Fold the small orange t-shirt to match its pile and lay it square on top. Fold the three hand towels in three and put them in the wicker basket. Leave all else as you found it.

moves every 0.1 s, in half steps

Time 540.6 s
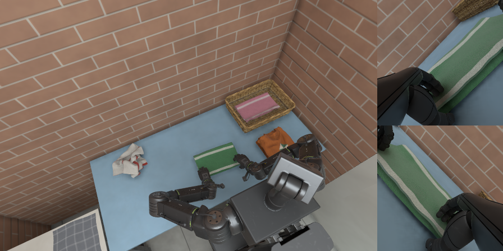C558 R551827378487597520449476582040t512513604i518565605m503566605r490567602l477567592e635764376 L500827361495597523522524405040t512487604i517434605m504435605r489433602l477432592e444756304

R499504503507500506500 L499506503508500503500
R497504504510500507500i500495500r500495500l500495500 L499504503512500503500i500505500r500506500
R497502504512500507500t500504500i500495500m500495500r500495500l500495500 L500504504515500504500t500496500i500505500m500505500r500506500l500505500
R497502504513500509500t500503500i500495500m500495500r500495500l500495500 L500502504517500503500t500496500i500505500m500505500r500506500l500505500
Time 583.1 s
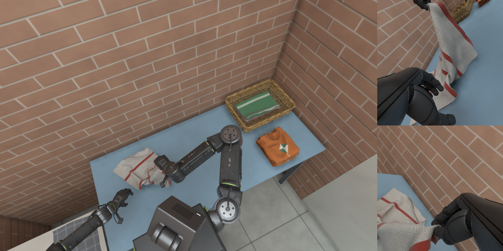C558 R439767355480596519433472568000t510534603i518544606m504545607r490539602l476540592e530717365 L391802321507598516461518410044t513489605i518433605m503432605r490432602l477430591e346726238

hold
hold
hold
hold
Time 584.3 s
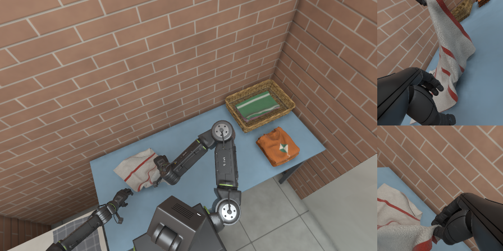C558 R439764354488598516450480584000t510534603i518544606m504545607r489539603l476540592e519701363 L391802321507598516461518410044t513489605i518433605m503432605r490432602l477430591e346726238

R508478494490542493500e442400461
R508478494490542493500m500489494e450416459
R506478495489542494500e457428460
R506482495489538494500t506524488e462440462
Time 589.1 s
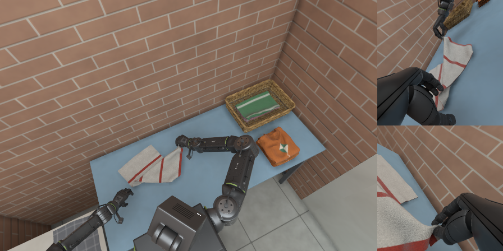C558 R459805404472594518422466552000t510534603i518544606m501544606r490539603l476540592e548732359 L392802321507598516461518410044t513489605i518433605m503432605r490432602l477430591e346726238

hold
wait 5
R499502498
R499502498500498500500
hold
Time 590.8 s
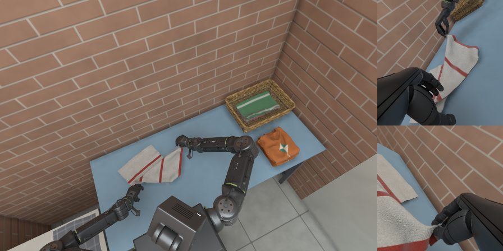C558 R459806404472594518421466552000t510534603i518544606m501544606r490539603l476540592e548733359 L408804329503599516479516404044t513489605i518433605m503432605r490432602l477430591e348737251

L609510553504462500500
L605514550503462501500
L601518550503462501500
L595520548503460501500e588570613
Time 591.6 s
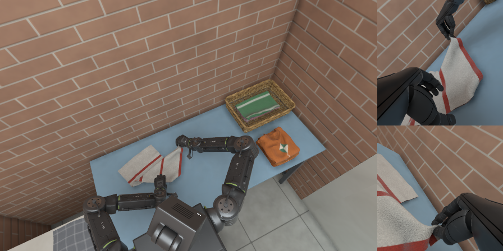C558 R459806404472594518422466552000t510534603i518544606m501544606r490539603l476540592e548733359 L440810345497598519520519404044t513489605i518433605m503432605r490432602l477430591e375746296

L551534556506460508500e681372640
L551532556507460506500e670430590
L550530550506464504500e642474553
L540526539505472502500e604496529
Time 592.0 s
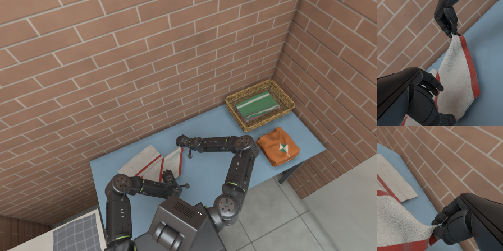C558 R459806404471594518422466552000t510534603i518544606m501544606r490539603l476540592e548733359 L449816355490597521540523412044t513489605i518433605m503432605r490432602l477430591e403731316

L530522526503480501500e569504514
L518512514e541504507
L509506505
L502502499500498500500
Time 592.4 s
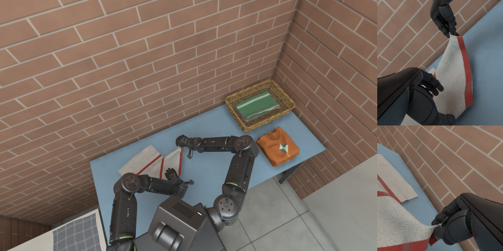C558 R459806404471594518422466552000t510534603i518544606m501544606r490539603l476540592e547733359 L452818358488597521546524414044t513489605i518433605m503432605r490432602l477430591e412732317

hold
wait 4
L496502497
hold
hold
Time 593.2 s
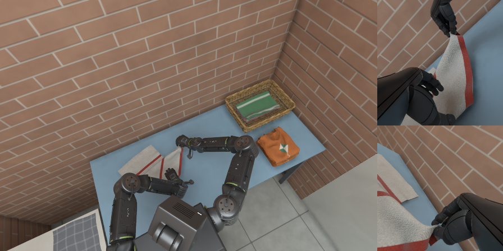C558 R459806404471594518422466552000t510534603i518544606m501544606r490539603l476540592e547733359 L451818358488597521546524415044t513489605i518433605m503432605r490432602l477430591e412732317

hold
L502512499
L503522501e498522496
L504532503502498499500e499534494
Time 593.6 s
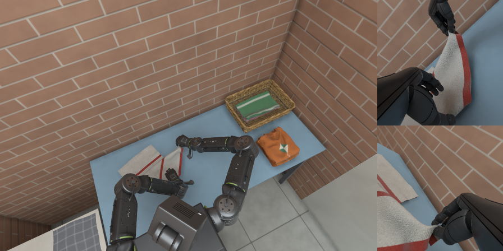C558 R459806404471594518422466552000t510534603i518544606m501544606r490539603l476540592e547733359 L451820358488597521546524415044t513489605i518433605m503432605r490432602l477430591e412733317

L504534503e498540492
L504534503e501538493
L504532503e501534493
L503524501
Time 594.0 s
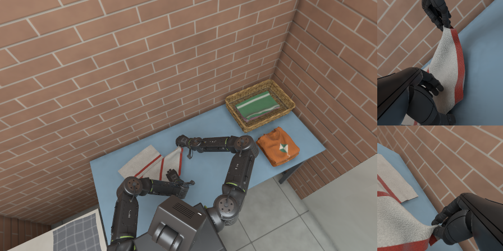C558 R459806404471594518422466552000t510534603i518544606m501544606r490539603l476540592e547733359 L452826359488597521547524415044t513489605i518433605m503432605r490432602l477430591e413740316

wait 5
L499502498
L499504498
hold
L499504498
hold
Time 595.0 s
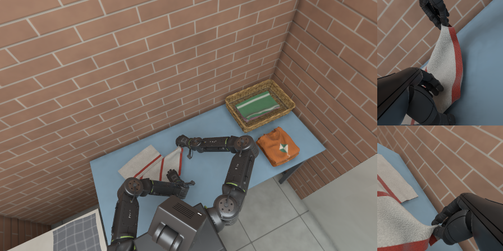C558 R459806404471594518422466552000t510534603i518544606m501544606r490539603l476540592e547733359 L452827359488597521547524415044t513489604i518433605m503432605r490432602l477430591e413742315

L497506499500498500500
hold
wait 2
L497504499503500501500t500494500i500505500m500505500r500505500l500506500
L498504501508500503500
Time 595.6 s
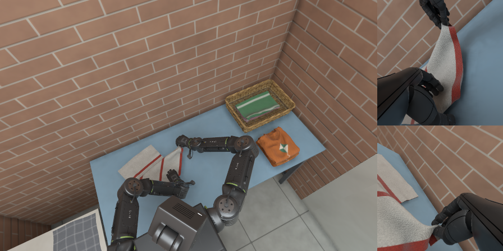C558 R459806404471594518422466552000t510534603i518544606m501544606r490539603l476540592e547733359 L452827359488597521548524415043t513489604i518433605m503433605r490433602l477431591e413742315

L496504502511500506500i500505500m500505500r500505500l500506500
L497502504514500507500t500496500i500505500m500505500r500505500l500506500
L496502502515500508500t500496500i500505500m500505500r500505500l500506500
L496502502515500508500i500505500m500505500r500505500l500506500
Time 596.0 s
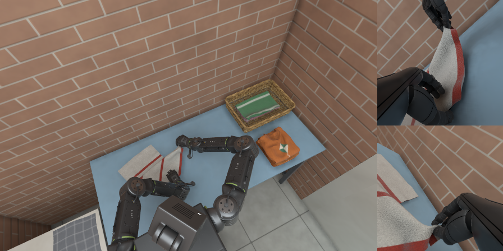C558 R459806404471594518422466552000t510534603i518544606m501544606r490539603l476540592e547733359 L452827360485595527547531417030t513482604i518440605m503440605r490439602l477440591e417741316

L495502504512500507500t500497500i500505500m500505500r500505500l500505500
L495502504t500497500i500505500m500505500r500505500l500505500
Lt500497500i500505500m500505500r500505500l500505500
Lt500497500i500505500m500505500r500505500l500505500
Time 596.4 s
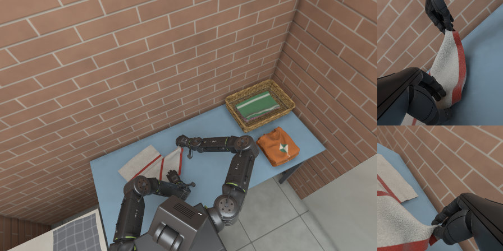C558 R459806404471594518422466552000t510534603i518544606m501544606r490539603l476540592e547733359 L451827361482593532546537419020t513479604i518446605m503446605r490445602l477446592e421739317

Lt500496500i500505500m500505500r500505500l500505500
Lt500496500i500505500m500505500r500505500l500505500
Lt500496500i500505500m500505500r500505500l500505500
Lt500496500i500505500m500505500r500505500l500505500
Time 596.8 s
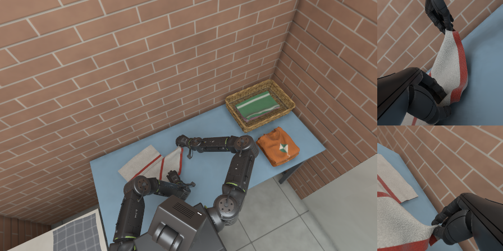C558 R459806404471594518422466552000t510534603i518544606m501544606r490539603l476540592e547733359 L451827361482593532546537419010t513475604i518452606m503452605r490451602l476452592e422739317

Lt500496500i500506500m500505500r500505500l500505500e512486503
Lt500495500i500506499m500505500r500505500l501505500
Lt500494500i500507499m500505500r500505500l501505500
Lt500493500i500507498m500506500r500505500
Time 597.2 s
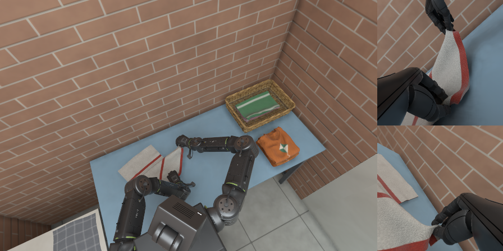C558 R459806404471594518422466552000t510534603i518544606m501544606r490539603l476540592e547733359 L451827361482593532546537419005t512473605i518455606m503456606r490457603l477458592e423738317

Lt501494499i499504499m500502499r500505500
Lt502482494i498510496m500506497
Lt503472488i497516493m501509495
Lt504467485i498519491m501511494
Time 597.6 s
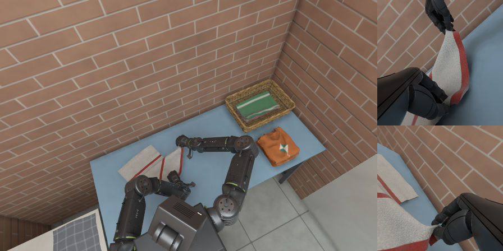C558 R459806404471594518422466552000t510534603i518544606m501544606r490539603l476540592e547733359 L451827361482593532546537419003t512472605i518456606m503457606r489460603l477460592e423738317

hold
hold
hold
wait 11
R500494496503502501500 L493488494500506500500
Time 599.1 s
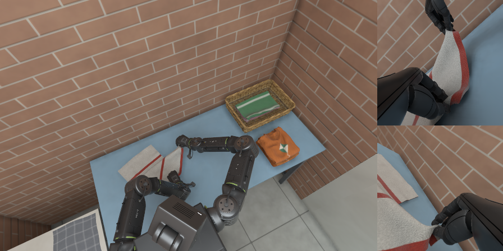C558 R459806404471594518422466552000t510534603i518544606m501544606r490539603l476540592e547733359 L451827361482593532546537419002t512471605i518456606m505457606r489460604l477460592e423738317

R503484492 L485472496500514500500e462470504
R505472487504504503500 L471450498498524501500e428452503
R503462483504504505500 L459434497497530499500e396444496
R502456481505506506500 L453424498499532498500e383444486
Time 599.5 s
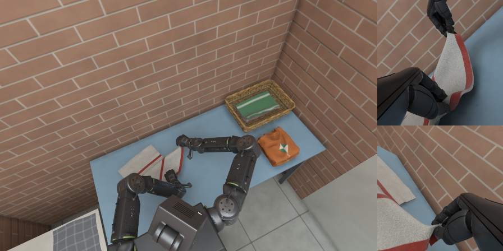C558 R460802403470593521423464553000t510534603i518544606m501544606r490539603l476540592e550731358 L448820361486593533536536414002t513471605i518456606m505457606r489460604l477460592e414732318

R500454482 L447422496501528497500e375452475
R498454481503504505500 L444424498504522498500e377460465
R493456481503504505500 L438426496507518497500e379472453
R487458477504504505500 L436430495507514497500e381478445
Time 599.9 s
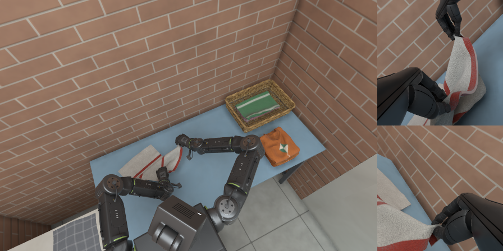C558 R459794400468592524426460554000t510534603i518544606m501544606r490539603l476540592e553728357 L439806361492593536524537410002t513471605i518456606m505458606r489460604l477460592e393725313

R484456475504504505500 L433432494509514496500e383480435
R479456474504506505500 L429432496510512498500e398472433
R478454477504506505500 L429430496510512498500e407468429
R476452478504504505500 L432430497510512498500e410474421
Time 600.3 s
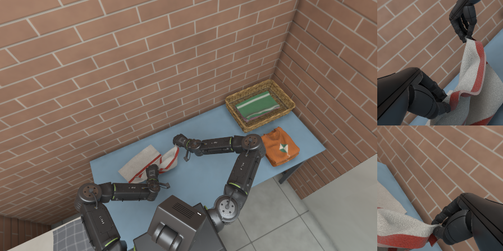C558 R456786397466590527429457556000t510534603i518544606m501544606r490539603l476540592e554725357 L428794361496591541517541410002t513471605i518456606m505458606r489460604l477460592e375721302

R476452478504504505500 L435432497507512497500e413484413
R475450481504504505500 L436430501510512498500e425476416
R474448483503504507500 L440430504510510498500
R475444485505504506500 L442428508510508498500
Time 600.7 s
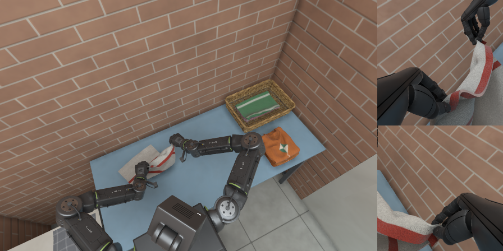C558 R452777394465589530431454556000t510534603i518544606m501544606r490539603l476540592e553722357 L417782361501589545512545412001t513471605i518456606m505458606r489460604l477460592e362717288

R475444485505504506500e487470506 L444426508510506498500
R474440486505504506500 L446424512512506497500
R473438484505504506500 L446424512512506497500e475458441
R473436484505504506500 L447424514512506497500e481456445
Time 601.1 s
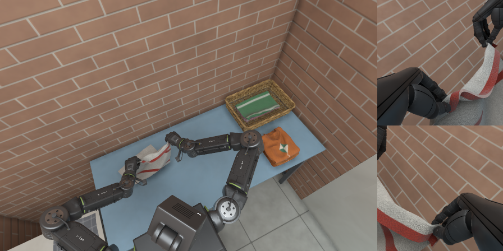C558 R448767392462586533435450557000t510534603i518544606m501544606r489539603l476540592e551718358 L408769364504586551509550414001t513471605i518456606m505458606r489460604l477460592e356710278

R472436487505506506500 L448424516510506498500e484460448
R473438489505504506500 L453428518510506498500e487468453
R475442490505504506500 L458434515509506496500t503470486e490474460
R481452491504504505500 L467446513507504497500
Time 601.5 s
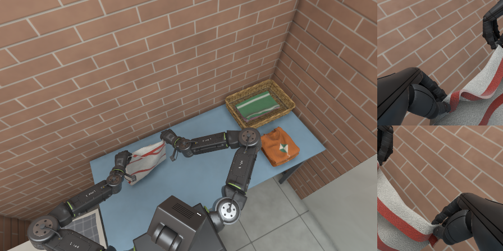C558 R443756390460584537438446557000t510535603i518544606m501544607r489539603l476540592e548714359 L399756367508583555507555417001t514471605i518456606m505457606r489460604l477460592e353704269

R483462492504502505500 L474460510505502497500
L486478507
R496492497 L495490503
hold
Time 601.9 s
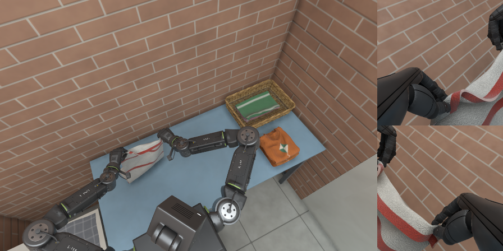C558 R440751390459583539440444556000t510535603i518544606m501544607r489539603l476540592e547712359 L396751369509582557507556418001t514471605i518456606m505457606r489460604l477460592e353702267

L501500497
hold
hold
hold
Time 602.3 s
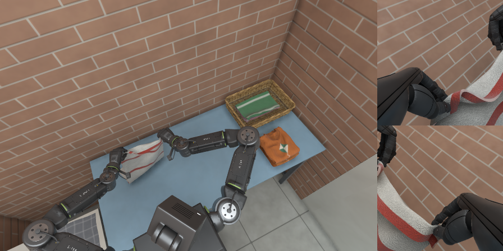C558 R441751390459582539440443556000t510535603i518545606m501544607r489539603l476540592e547712359 L396751369509582557507556418001t514471605i518456606m505457606r489460604l477460592e353702267

hold
hold
hold
hold
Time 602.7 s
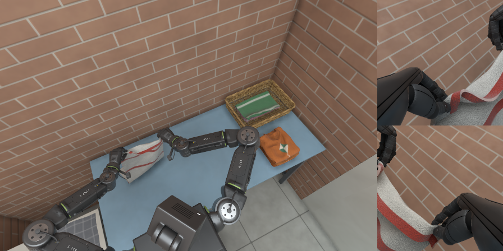C558 R441751390459582539440443556000t510535603i518544606m501544607r489539603l476540592e547712359 L396751369509582557507556418001t514471605i518456606m505457606r489460604l477460592e353702267

R501500497
hold
hold
hold
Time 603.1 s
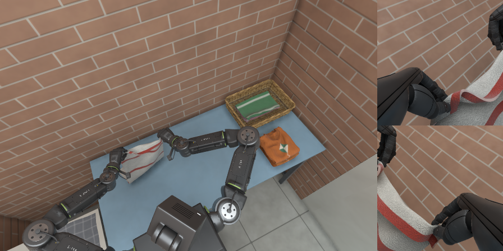C558 R441751390459582539440443556000t510535603i518545606m501544607r489539603l476540592e547712359 L396751369509582557507556418001t514471605i518456606m505457606r489460604l477460592e353702267

hold
hold
hold
hold
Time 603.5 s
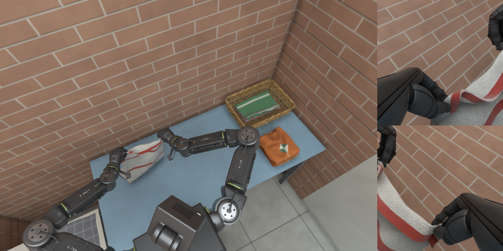C558 R441751390459582539440443556000t510535603i518544606m501544607r489539603l476540592e547712359 L396751369509582557507556418001t514471605i518456606m505457606r489460604l477460592e353702267

hold
hold
hold
hold
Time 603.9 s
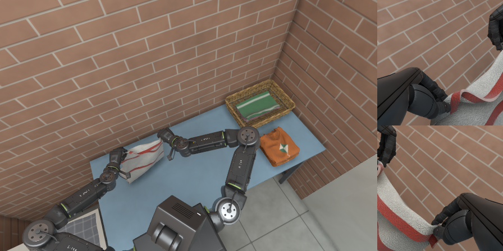C558 R441751390459582539440443556000t510535603i518545606m501544607r489539603l476540592e547712359 L396751369509582557507556418001t514471605i518456606m505457606r489460604l477460592e353702267

hold
hold
hold
R491486504503500501500 L490486502503500501500
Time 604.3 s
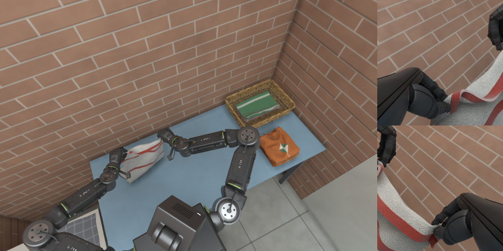C558 R441751390459582539440443556000t510535603i518545606m501544607r489539603l476540592e547712359 L396751369509582557507556418001t514471605i518456606m505457606r489460604l477460592e353702267

R480466514504500503500 L480468509505498502500
R465440525505498506500 L465442519508496503500
R456422534508496507500e467460505 L455424526511494504500
R455410541509496509500e466456503 L451410532513494505500
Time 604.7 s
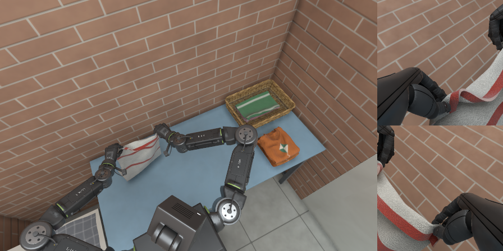C558 R436743394456581540441441554000t510535603i518545606m501544607r489539603l476540592e544708360 L391743372507580560508559420001t514471605i518456606m505457606r489460604l477460592e353700265

R457404545509496509500e465454501 L454404535513494505500
R462402546510496511500e469458499 L461402538513494505500
R467400548510498511500e468458497 L467402542513494505500
R473400550510498511500t506524489e470460497 L470400545515496504500
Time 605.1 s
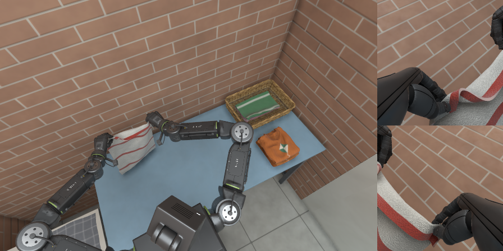C558 R428726402451576543443435550000t510535603i518545606m501544607r489539603l476540592e538701360 L383726379503575566509565425001t514471605i518456606m505457606r489460604l477460592e356693264

R475400549510500511500e467460496 L473400546514498502500
R477406546510500511500e469462495 L475406545514500502500
R481414540509500509500 L477414540512500501500
R486430531508500507500 L484428532510500502500
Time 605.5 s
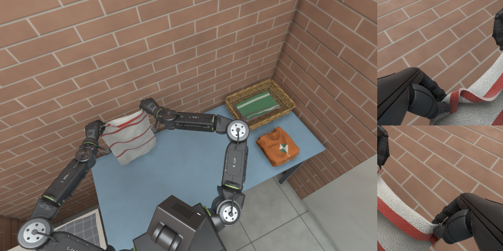C558 R424710411447571546446430546000t510535603i518545606m501545607r489539603l476540592e533694359 L379710387502570571508571430001t514470605i518456606m505457606r489460604l477460592e360687268

R490446525505500506500 L489446523507500501500
R495466513 L495468513
hold
L500496500503498501500
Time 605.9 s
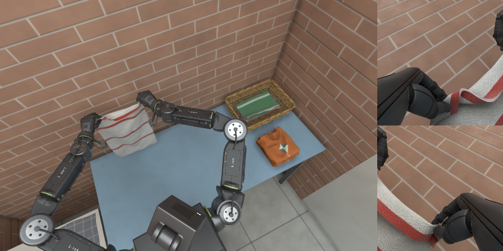C558 R422702414445569547448427545000t510535603i518545606m500545607r489539603l476540592e531692359 L377702391502568573508573432001t514470605i518456606m505457606r489460604l477460592e362684269

R501502497503502501500
hold
hold
hold
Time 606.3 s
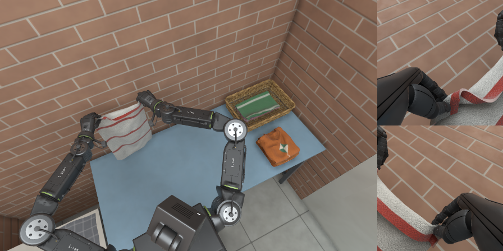C558 R422702414445568549448427545000t510535603i518545606m500545607r489539603l476540592e531692359 L377702391501568574508573432001t514470605i518456606m505457606r489460604l477460592e362684270

hold
hold
hold
L503502496
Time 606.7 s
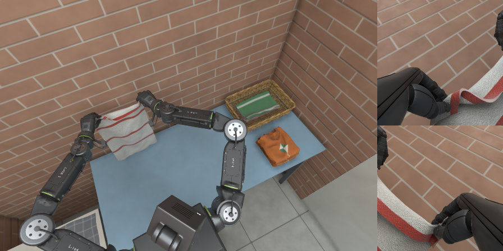C558 R422702414445568549449427545000t510535603i518545606m500545607r489539603l476540592e531692359 L377702391501568574508573432001t514470605i518456606m505457606r489460604l477460592e362684269

L505502496
hold
L503500496
hold
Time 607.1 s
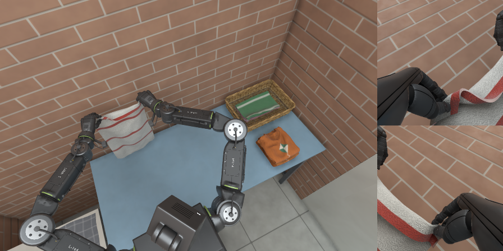C558 R422702414445568549449427545000t510535603i518545606m500545607r489539603l476540592e531692359 L377702391501568574508573432001t514470605i518456606m505457606r489460604l477460592e362684269

hold
hold
hold
hold
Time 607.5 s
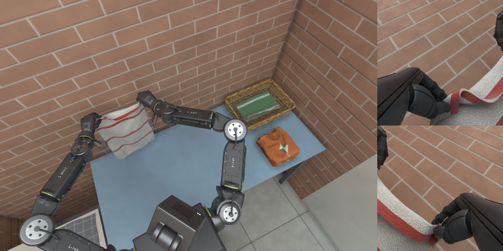C558 R422702414445568549449427545000t510535603i518545606m500545607r489539603l476540592e531692359 L377702391501568574508573432001t514470605i518456606m505457606r489460604l477460592e362684269

hold
hold
hold
hold
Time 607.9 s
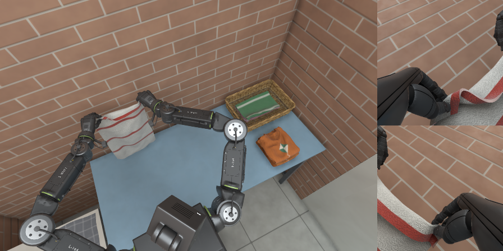C558 R422702414445568549449427545000t510535603i518545606m500545607r489539603l476540592e531692359 L377702391501568574508573432001t514470605i518456606m505457606r489460604l477460592e362684269

hold
hold
hold
hold
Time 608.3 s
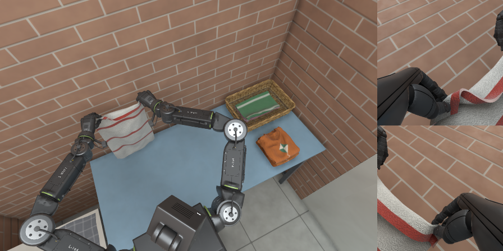C558 R422702414445568549449427545000t510535603i518545606m500545607r489539603l476540592e531692359 L377702391501568574508573432001t514470605i518456606m505457606r489460604l477460592e362684269

hold
hold
hold
hold
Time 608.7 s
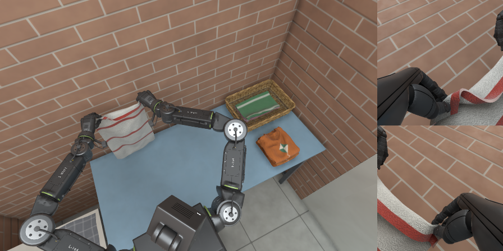C558 R422702414445568549449427545000t510535603i518545606m500545607r489539603l476540592e531692359 L377702391501568574508573432001t514470605i518456606m505457606r489460604l477460592e362684269

hold
hold
hold
hold
hold
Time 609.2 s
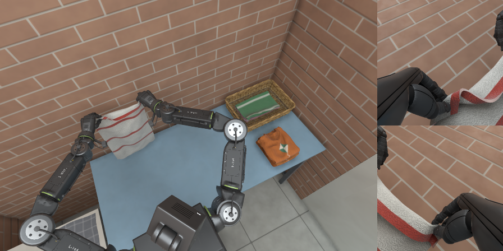C558 R422702414445568549449427545000t510535603i518545606m500545607r489539603l476540592e531692359 L377702391501568574508573432001t514470605i518456606m505457606r489460604l477460592e362684269

B499496500
B498489499
R505500497 B496479499
B494469498
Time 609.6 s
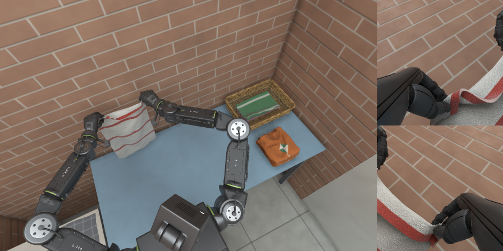C558 R427702416446568549448427545000t510535603i518545606m500545607r489539603l476540592e535692360 L382702392501568574508573433001t514470605i518456606m505457606r489460604l477460592e366684271

B492460497
B491452496
B490446496
B489441496
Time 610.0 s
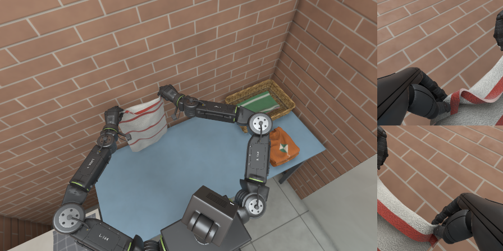C558 R451702423446568549449427545000t510535603i518545606m500545607r489539603l476540592e556692365 L406702400502568574507573432001t514470605i518456606m505457606r489460604l477460592e386684278

B488438496
B488435496
B487434496
B487435495
